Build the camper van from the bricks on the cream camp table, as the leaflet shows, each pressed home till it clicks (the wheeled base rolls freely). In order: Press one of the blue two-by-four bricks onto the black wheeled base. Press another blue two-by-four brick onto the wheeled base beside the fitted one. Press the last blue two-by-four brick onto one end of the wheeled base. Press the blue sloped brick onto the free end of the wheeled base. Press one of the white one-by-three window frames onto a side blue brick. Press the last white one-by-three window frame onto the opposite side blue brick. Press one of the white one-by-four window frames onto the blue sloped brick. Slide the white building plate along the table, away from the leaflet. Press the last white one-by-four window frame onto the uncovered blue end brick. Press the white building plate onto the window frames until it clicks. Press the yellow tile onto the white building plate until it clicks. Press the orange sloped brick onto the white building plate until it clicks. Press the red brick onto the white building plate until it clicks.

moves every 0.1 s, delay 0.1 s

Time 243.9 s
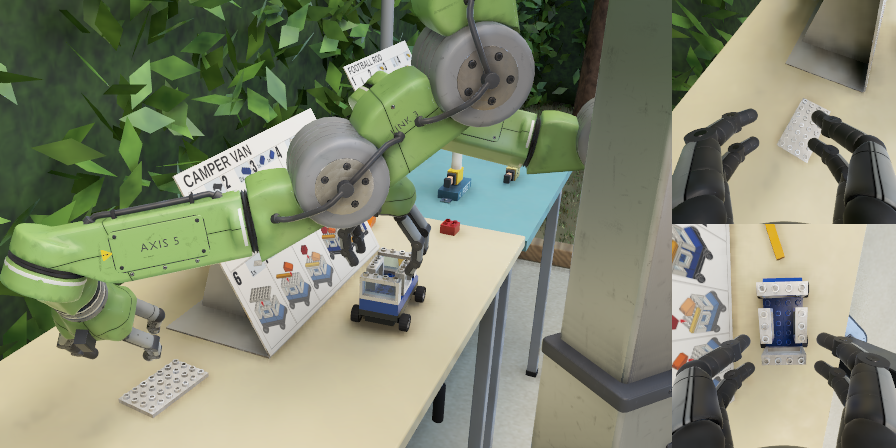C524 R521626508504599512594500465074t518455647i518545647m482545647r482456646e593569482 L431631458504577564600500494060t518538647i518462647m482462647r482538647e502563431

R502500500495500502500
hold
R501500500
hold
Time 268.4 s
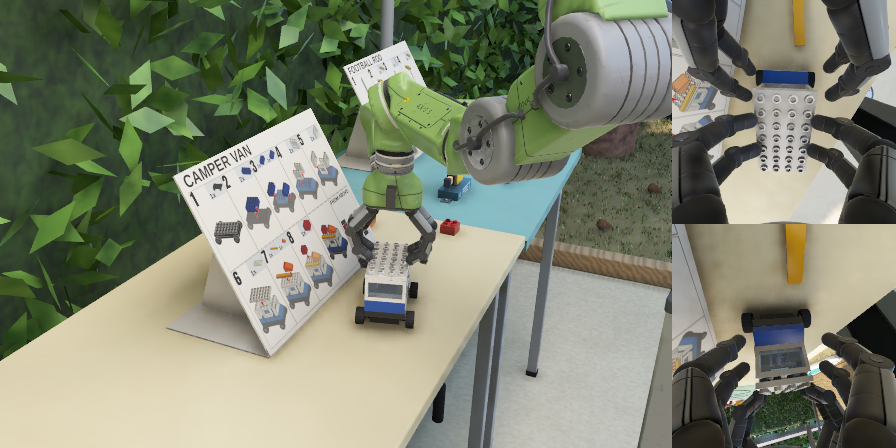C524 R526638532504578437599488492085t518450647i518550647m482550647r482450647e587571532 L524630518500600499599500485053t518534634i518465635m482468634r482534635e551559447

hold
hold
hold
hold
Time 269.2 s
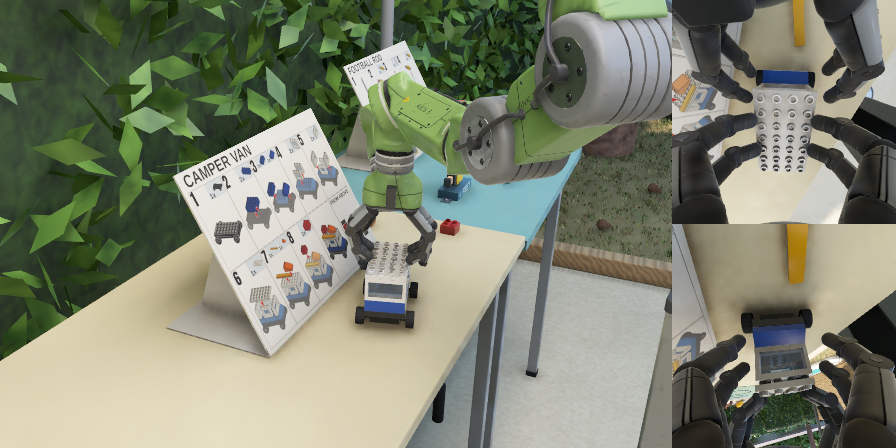C524 R526638531504578437599488491085t518450647i518550647m482550647r482450647e587571532 L524630518500600499599500485053t518534634i518465635m482468634r482534635e551559447

R500500502t500504500i500496500m500496500r500504500
R500500504t500506500i500494500m500494500r500505500
R500500503t500503500i500498500m500498500r500501500
Rt500506500i500495500m500495500r500505500
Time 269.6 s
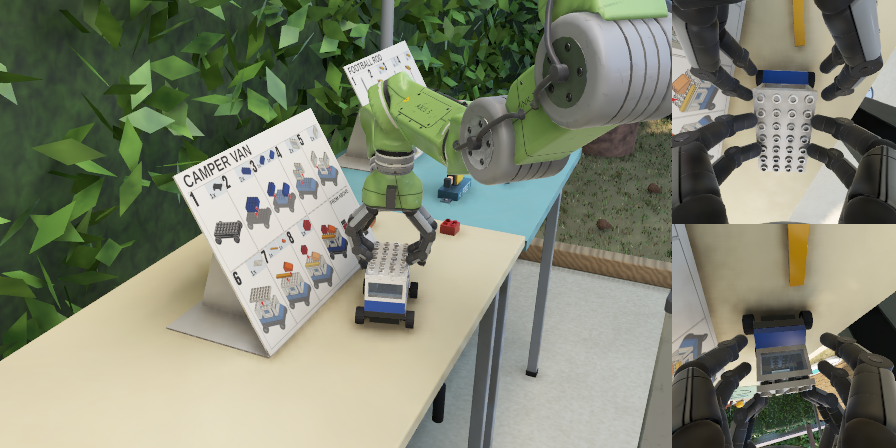C524 R526638532504578437599488491078t518453647i518547647m482547647r482452647e587571532 L524630518500600499599500485053t518534634i518465635m482468634r482534635e551559447

Rt500508500i500490500m500491500r500510500
Rt500508500i500490500m500489500r500511500
Rt500504500i500495500m500495500r500505500
Rt500501500
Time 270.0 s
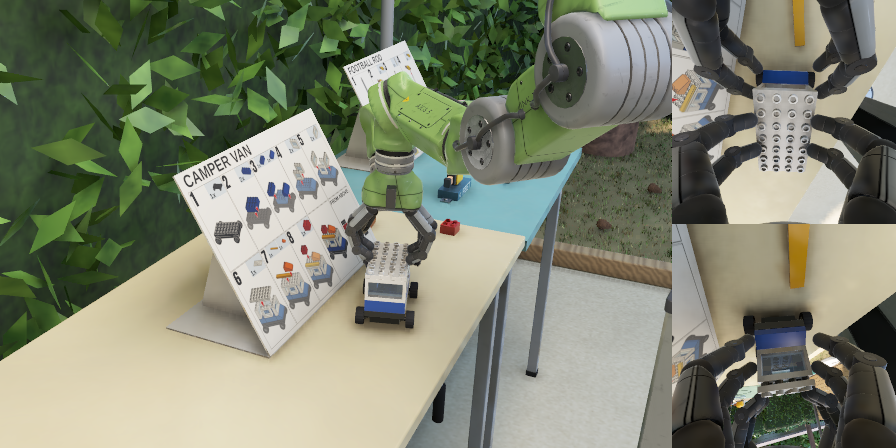C524 R526638533504578437599488491061t518461647i518539647m482539647r482460647e587571532 L524630518500600499599500485053t518534634i518465635m482468634r482534635e551559447

Rt500504499i500493499m500493499r500508499
Rt500509499i500487498m500486498r500515498
Rt500511498i500484497m500482497r500518497
Rt500498501i500504501m500498500r500503500
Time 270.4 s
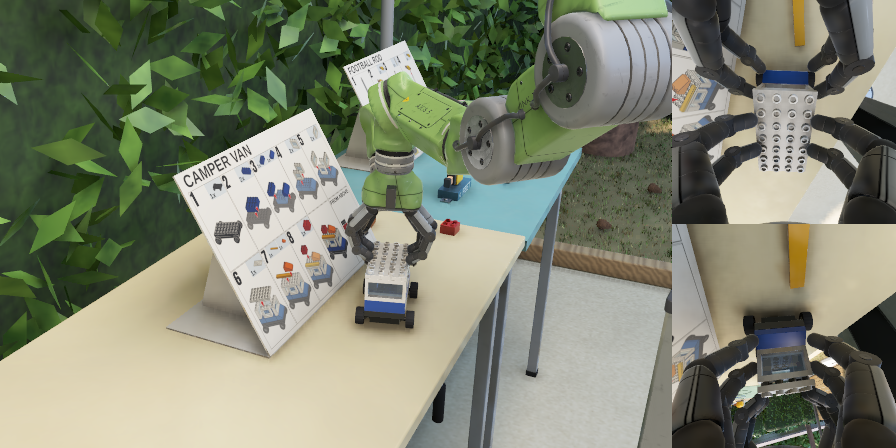C524 R526638533504578437599488491049t518467646i518531646m482538647r482462647e587571532 L524630518500600499599500485053t518534634i518465635m482468634r482534635e551559447

Rt500494501m500497500r500503500
Rr500504500
Rm500496500r500505500
Rm500495500r500506500
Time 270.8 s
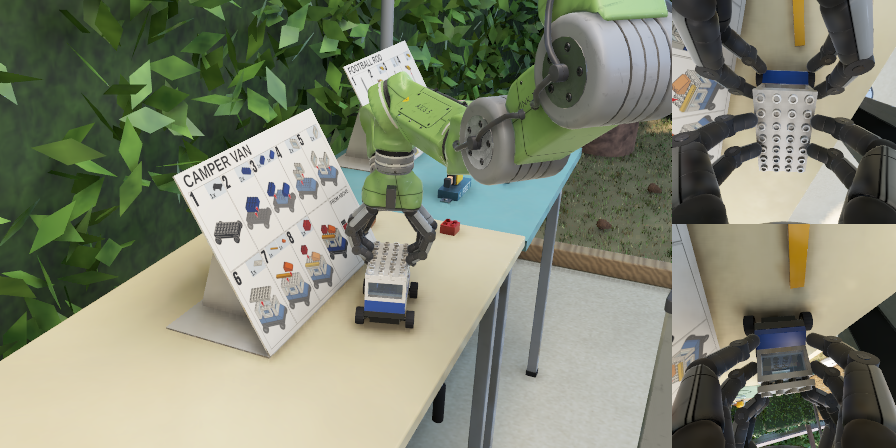C524 R526638533504578437599488491053t518465647i518534647m482538647r482461647e587571532 L524630518500600499599500485053t518534634i518465635m482468634r482534635e551559447

hold
R501499500m500494499r500507499
R501500501r500508499
Rm500493499
Rr500509499
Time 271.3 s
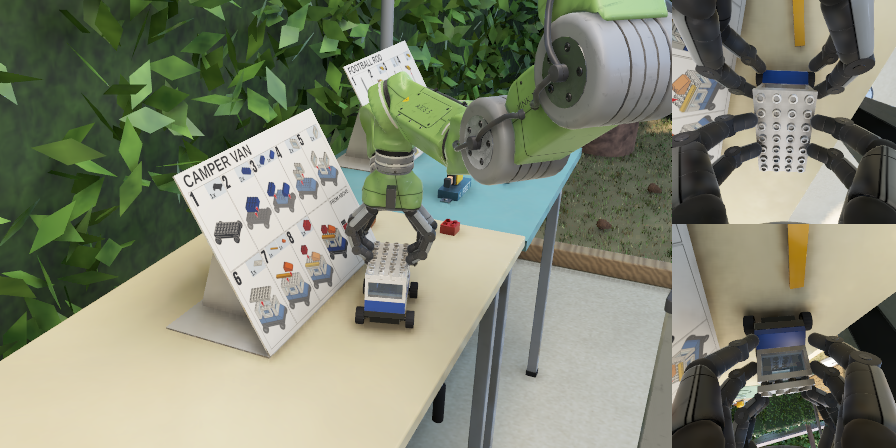C524 R526638533504578437599488491054t518465647i518535647m482538647r482461647e587571533 L524630518500600500599500485053t518534634i518465635m482468634r482534635e551559447

R501499501m500492499
Rr500510498
Rm500492499
Rm500491499r500511498
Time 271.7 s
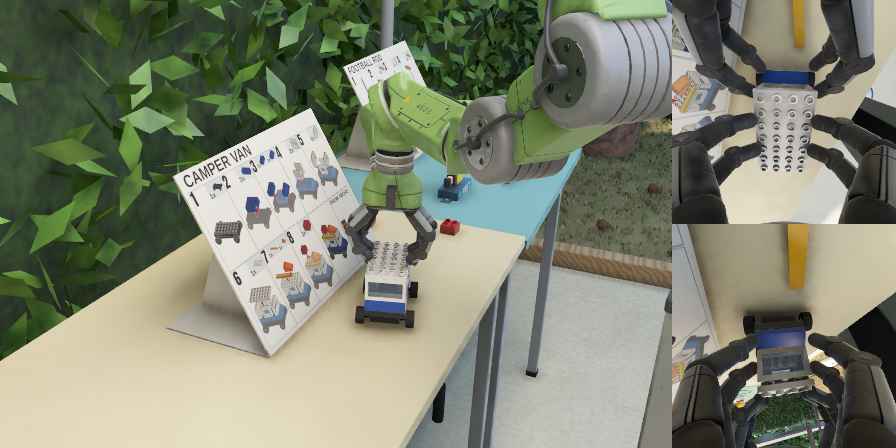C524 R526638533504578437599488491054t518465647i518535647m482538647r482461647e587571533 L524630518500600500599500485053t518534634i518465635m482468634r482534635e551559447

Rr500512498
L500502496
Rm500490499r500513498
L500502496
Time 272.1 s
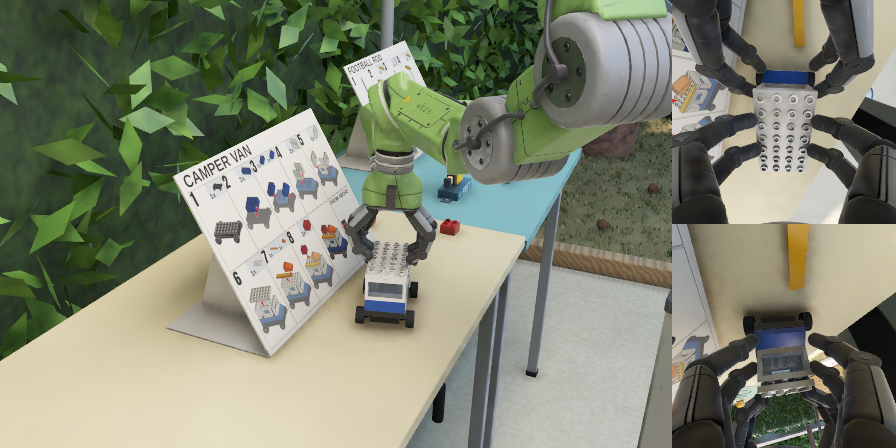C524 R526638533504578437599488491054t518465647i518535647m482538647r482462647e587571533 L524630518500600500599500485053t518534634i518465635m482468634r482534635e551559447

Rm500490498r500514498
Rm500489498
Rr500515498
R500500500
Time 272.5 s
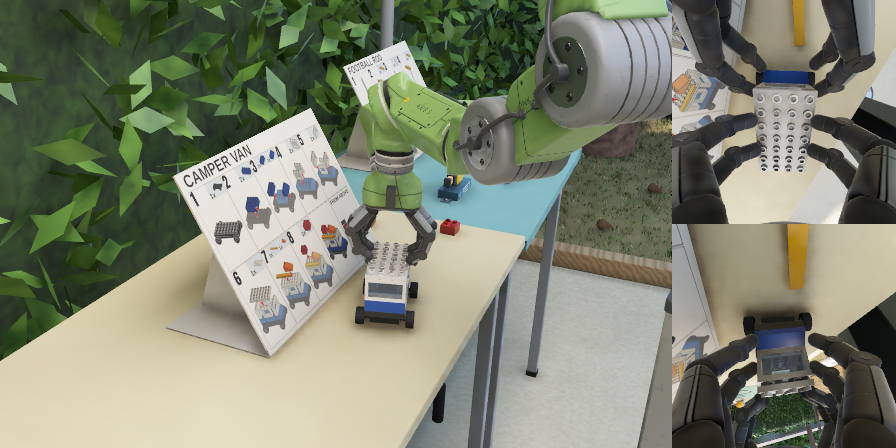C524 R526638533504578437599488491054t518465647i518535647m482537647r482462647e587571533 L524630518500600500599500485053t518534634i518465635m482468634r482534635e551559446

Rm500488498r500516498 L500502496
Rr500516497
Rr500517497
Rm500487498
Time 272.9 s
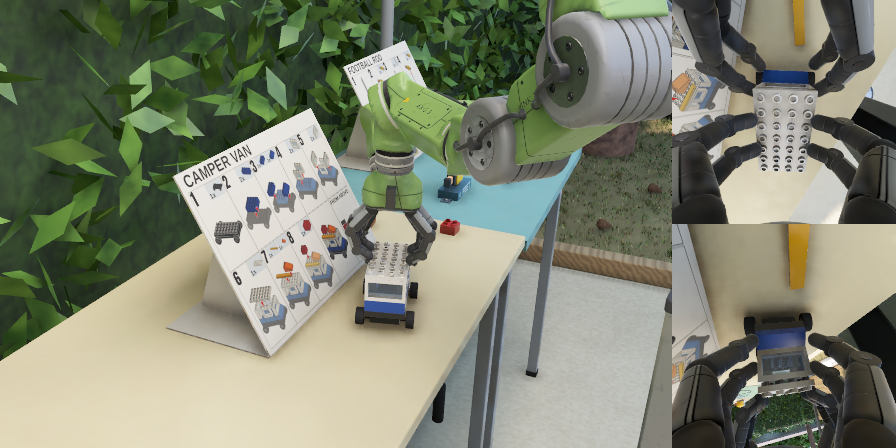C524 R526638533504578437599488491054t518465647i518535647m482538647r482462647e587571533 L524630518500600500599500485053t518534634i518465635m482468634r482534635e551559446

hold
Rm500486498r500518497
Rm500486497
Rm500485497 L500502496
Rr500519497 L500502495
hold
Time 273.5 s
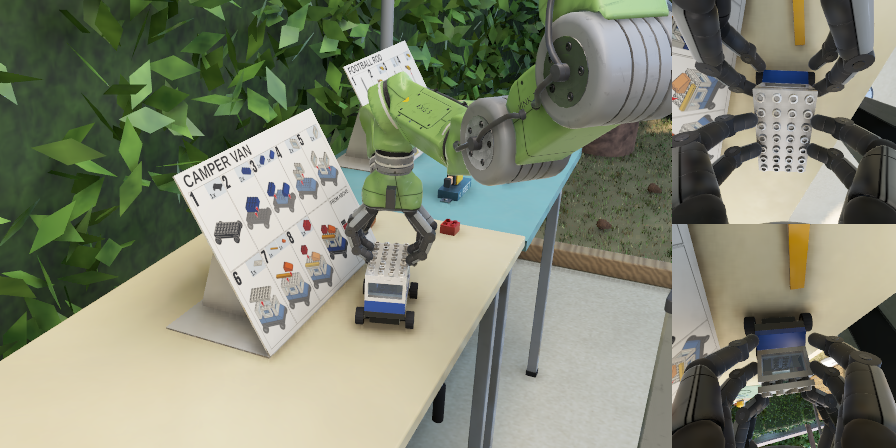C524 R526638533504578437599488491054t518465647i518535647m482538647r482462647e587571533 L524630518500600500599500485053t518534634i518465635m482468634r482534635e551559446

Rm500484497r500520496
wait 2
Rm500483497r500521496 L500502496
L500502495
hold
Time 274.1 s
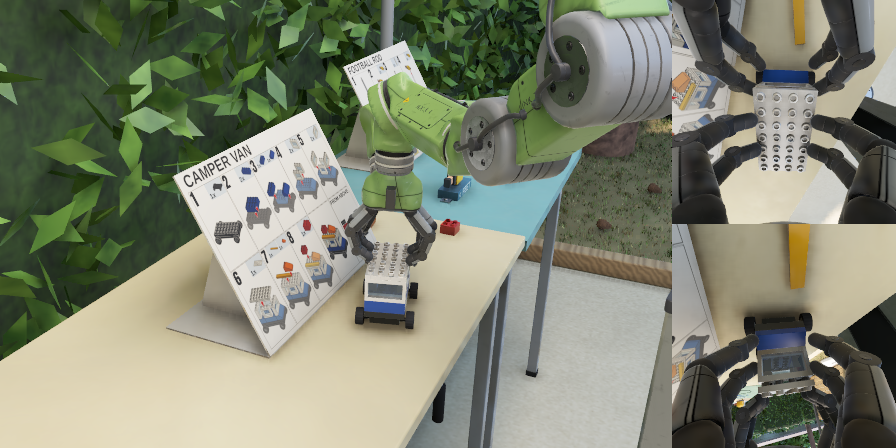C524 R526638533504578437599488491054t518465647i518535647m482538647r482462647e587571533 L524630517500600500599500485053t518534634i518465635m482468634r482534635e551559446

Rm500482497r500522496
Rm500482496
hold
Rm500481496r500523495
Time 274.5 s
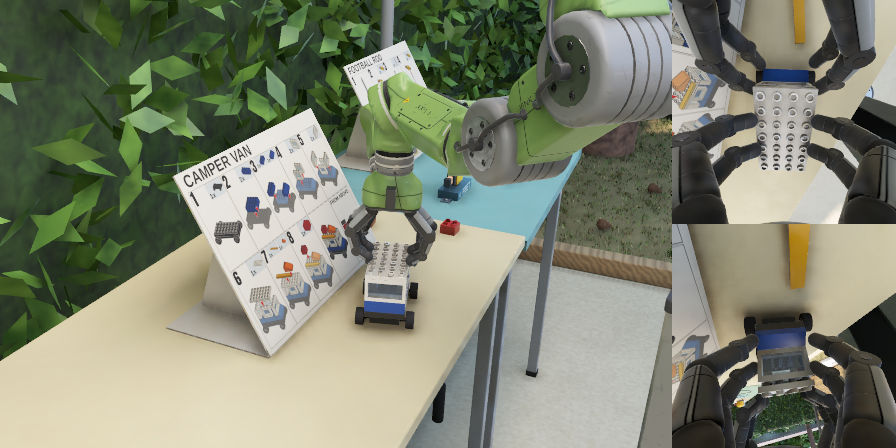C524 R526638533504578437599488491054t518465647i518535647m482538647r482463647e587571533 L524630517500600500599500485053t518534634i518465635m482468634r482534635e551559446

hold
Rm500480496
R501499500 L501502498
R501499499r500524495
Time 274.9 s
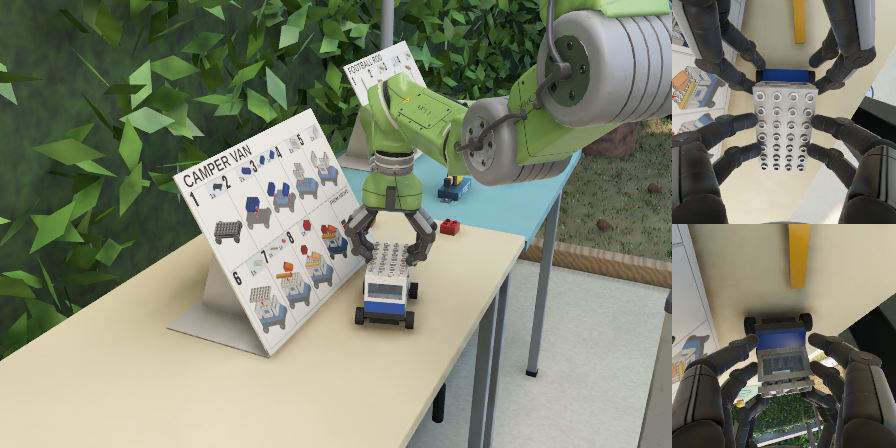C524 R526638533504578437599488491054t518465647i518535647m482537647r482463647e587571533 L524630517500600500599500485053t518534634i518465635m482468634r482534635e551559446

Rm500479496 L501502499
hold
Rm500479495r500525494
hold
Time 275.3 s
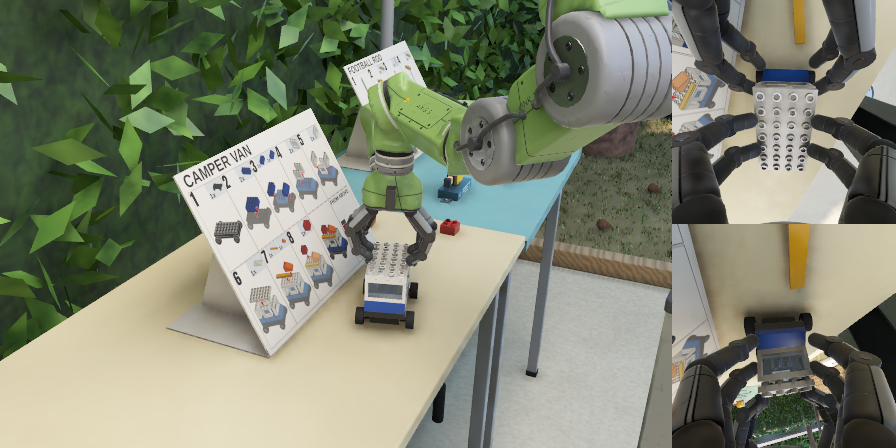C524 R526638533504578437599488491054t518465647i518535647m482537647r482463647e587571532 L524630517500600499599500485053t518534634i518465635m482468634r482534635e551559446

Rm500478495
R500500498r500526494
L501502499
R501499497m500477495r500526494 L501502500
hold
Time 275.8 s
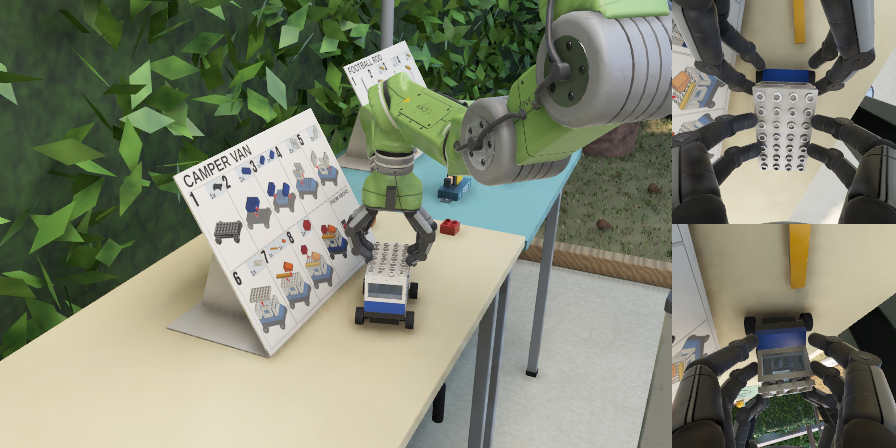C524 R526638533504578437599488491054t518465647i518535647m482538646r482463646e587571532 L524630517499600499599500485053t518534634i518465635m482468634r482534635e551559446

hold
Rm500476495r500527494
R500500497
L501502500
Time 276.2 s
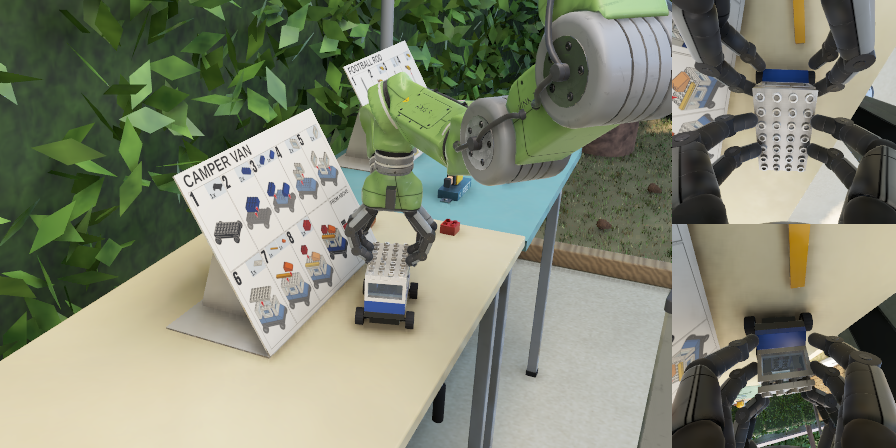C524 R526638533504578437599488491054t518465647i518535647m482537646r482463646e587571532 L524630517500600499599500484053t518534634i518465635m482468634r482534635e551559446

Rm500475495
R501499498r500528494
Rr500528493
Rm500474494
R501499499 L501503499
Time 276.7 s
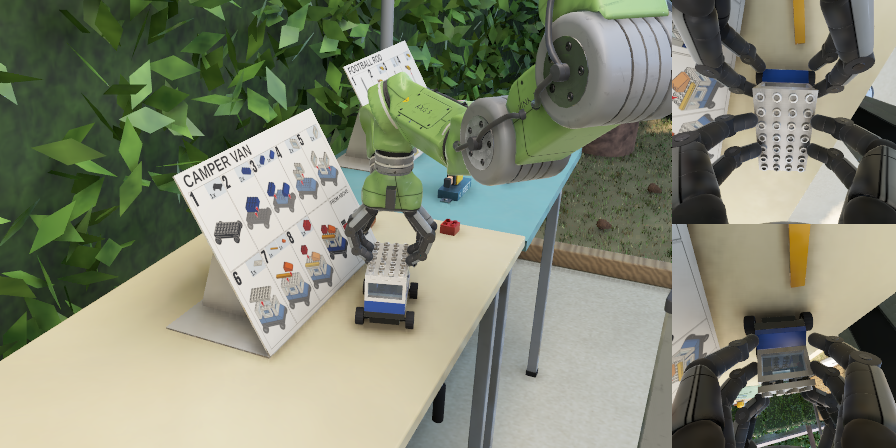C524 R526638532504578437599488491054t518465647i518535647m482537647r482463647e587571532 L524630517500600499599500485053t518534634i518465635m482468634r482534635e551559446

R501499500r500529493
L501506498
Rm500473494 L501508497499500499500
L501511495
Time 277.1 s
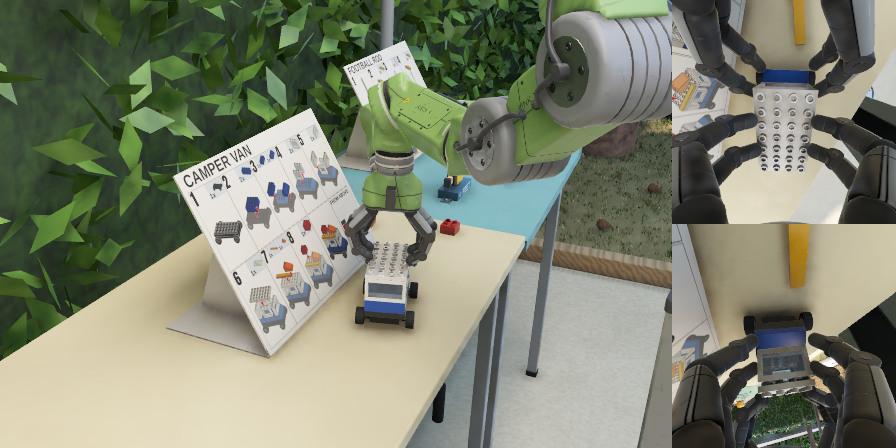C524 R526638533504578437599488491054t518465647i518535647m482537647r482463647e587571532 L524631518500600500599500485053t518535634i518465634m482468634r482534635e551559446

Rr500530493 L501513495
hold
R500500500m500473493r500531492 L502513495
hold
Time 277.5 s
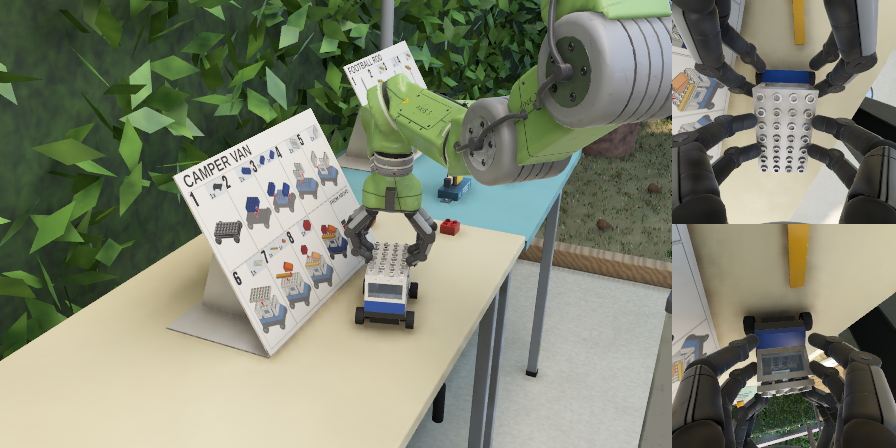C524 R526638533504578438599488491054t518465647i518535647m482537647r482462647e587571532 L524631517500600500599500484054t518535633i518465633m482468633r482534634e551559446

Rm500472493
Rt500497500i500503500m500474494r500529492
Rt500492500i500509500m500480496r500524494 L501513494
Rt500487500i500514500m500487498r500517497 L501515494498500499500
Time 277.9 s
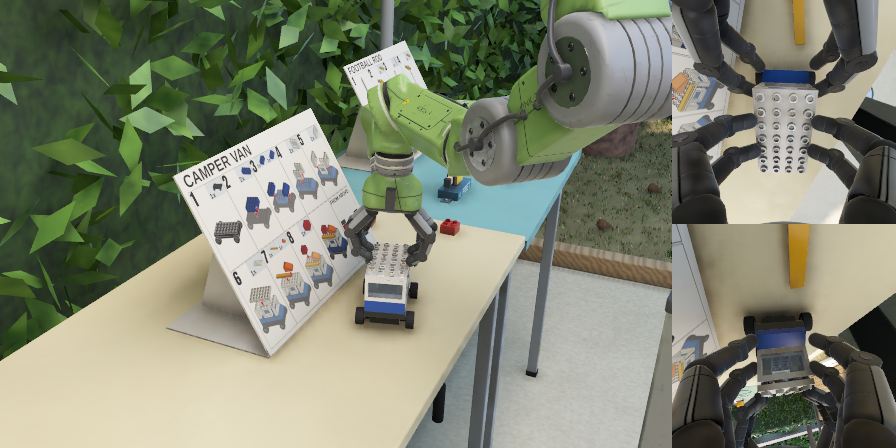C524 R526638533504578437599488491057t518463647i518536647m482537647r482462647e587571533 L524631517500600500599500484054t518535633i518465633m482467633r482534634e551559446

Rt500488500i500512500m500491499r500514498 L502517494
Rm500494499r500511498 L502519493
Rm500496500r500509499 L502520492497500499500
Rm500498500r500507499 L502520492
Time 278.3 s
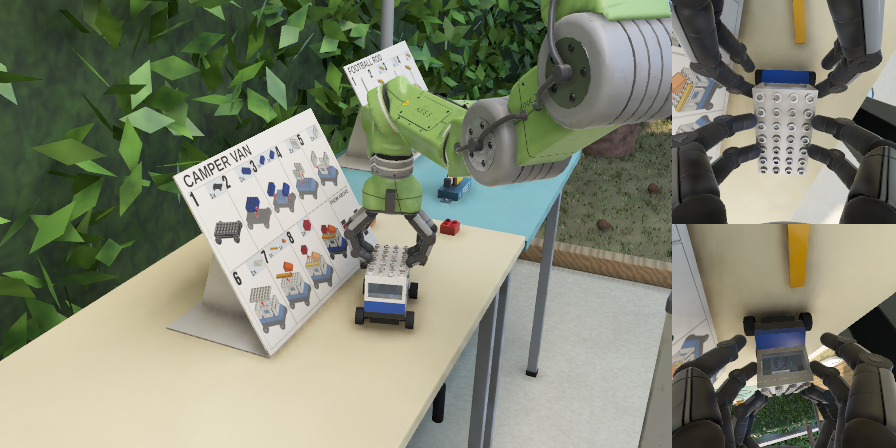C524 R526638533504578437599488491083t518450647i518549647m482538647r482462647e587571533 L524632517500600500599500484054t518535633i518465633m482467632r482535633e551559447

Rm500501500r500505500 L502522492
R500500500i500501500m500503500r500503500 L502523491
Rm500505500r500501500
Rm500509500r500499500
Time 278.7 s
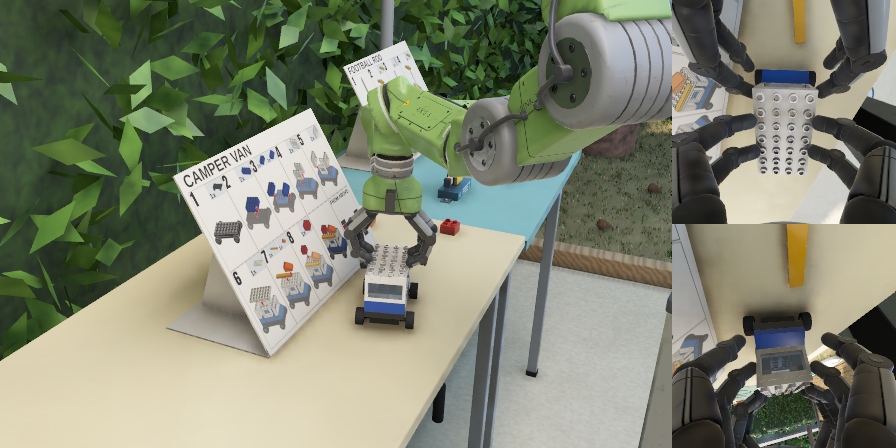C524 R526638532504578437599488491084t518450647i518550647m482539647r482460647e587571533 L524632517500600499599500484054t518535632i518465633m482467631r482535633e551559447

Rm500509500r500498500
Rm500507500r500497500
Rr500496500
Rm500502500r500494500
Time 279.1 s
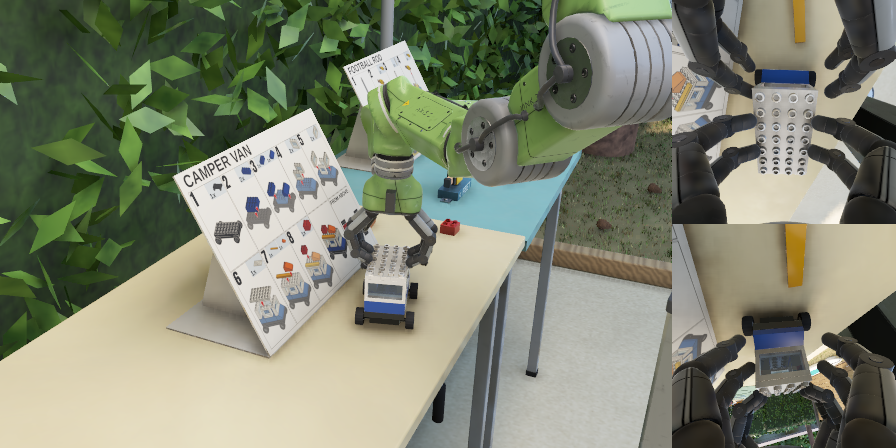C524 R526638532504578437599488491085t518450647i518550647m482549647r482457647e587571533 L524632517500600499599500484054t518535632i518465633m482467631r482534633e551559447

R497500501r500494500
R496501502r500495500
hold
hold
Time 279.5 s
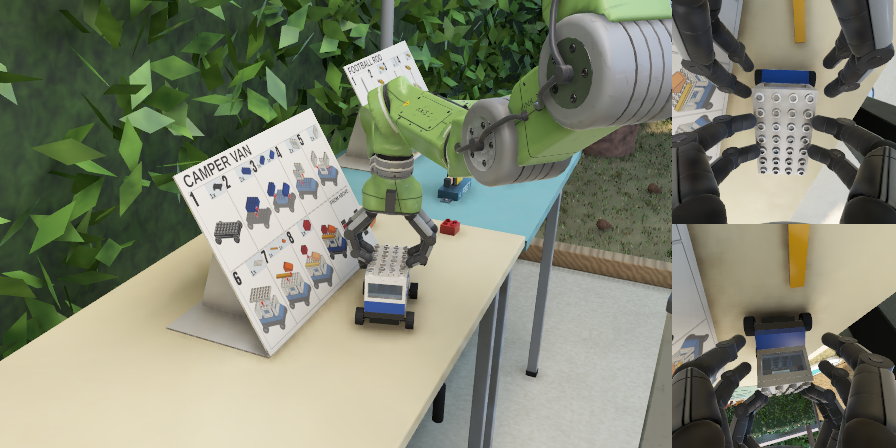C524 R526638533504578437599488491085t518450647i518550647m482550647r482451647e586571533 L524632517500600499599500484054t518535632i518465633m482467631r482534633e551559447

hold
R498497503 L502518493
R498493506 L502514494498500499500
R498489511501500500500 L501510496499500499500
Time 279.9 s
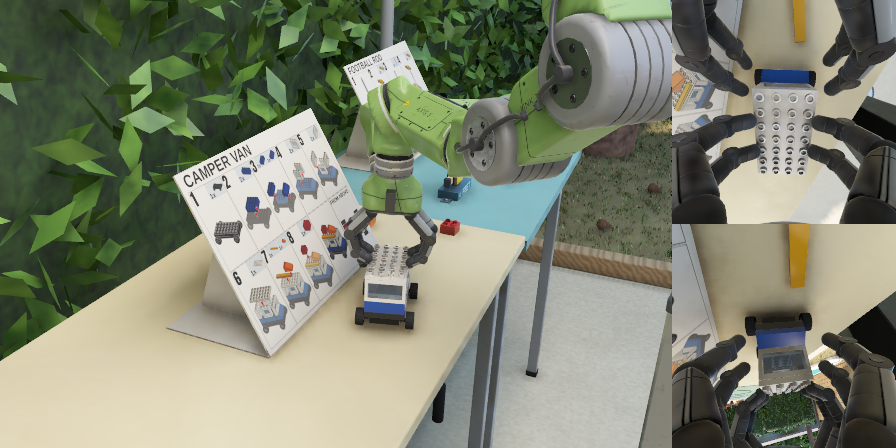C524 R526637534504578437599488491085t518450647i518550647m482550647r482450647e586571533 L524632517500600499599500484054t518534632i518465633m482467632r482534633e551559447

R499486514503500500500 L501507497500500499500t500498500i500505500r500496500
R500483517506499500500 L501504498t500499500i500501500m500501500r500499500
R501482520508498501500 L501501498500500500500t500501500i500499500m500499500r500500501
R501483522510498501500 L501501499i500498502m500498502r500501502
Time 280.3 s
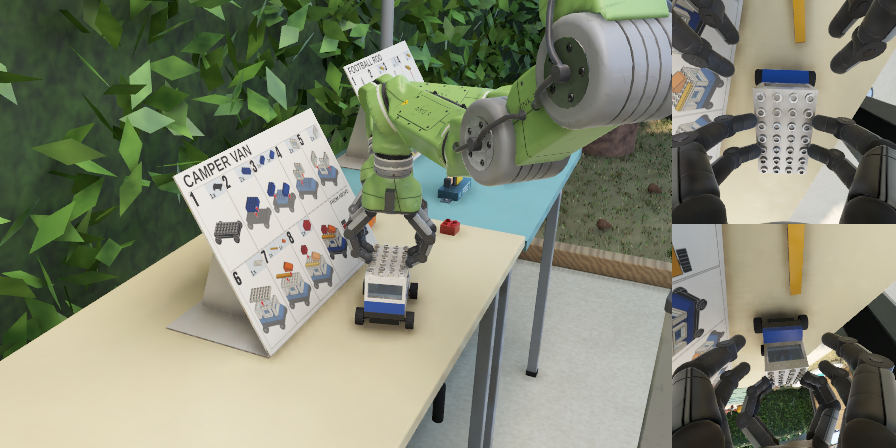C524 R525631541504582443599489491085t518450647i518550647m482550647r482450647e586569534 L524631517500600499599500484054t518535633i518465633m482467632r482535634e551559446

R502485522512498501500 L501501499t500501502i500497503m500497503r500502503
R502488520513498501500 Lt500502504i500496504m500497504r500503504
R502492517512498501500 Lt500505508i500494508m500491511r500506509
R501496509507498501500 Lt500504509i500495509m500493513r500507510
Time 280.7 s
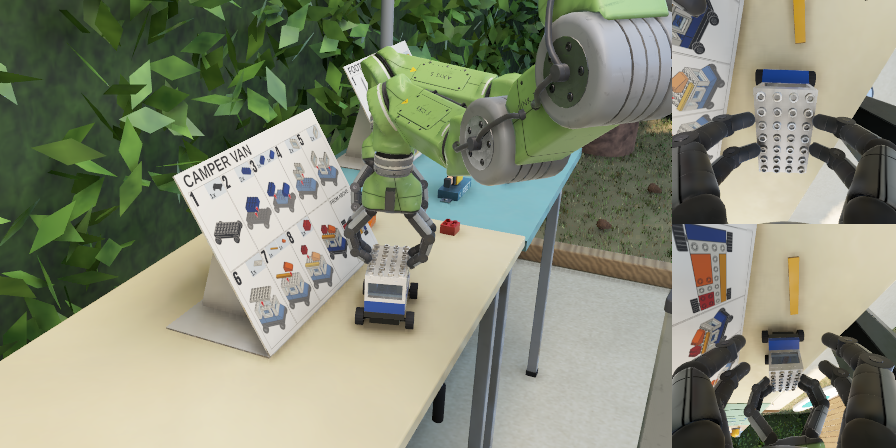C524 R526625551503591458599493492085t518450647i518550647m482550647r482450647e587566534 L524631517500600499599500485061t518537636i518461637m482466634r482538638e551559446

R501499502 Lm500491512r500504506
Lt500503504m500483511
Lm500481508
Lm500479506
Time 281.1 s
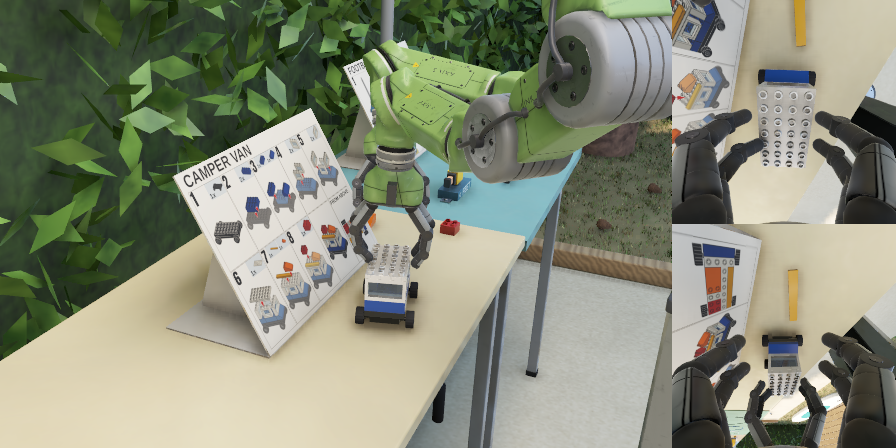C524 R526624552503592462600494493085t518450647i518550647m482550647r482450647e588566533 L524629518498600500599502485070t518542645i518456645m482469644r482544645e551558446

Lm500477504
Lm500476503
R499501499 Lm500476502
R499501499 Lm500496499
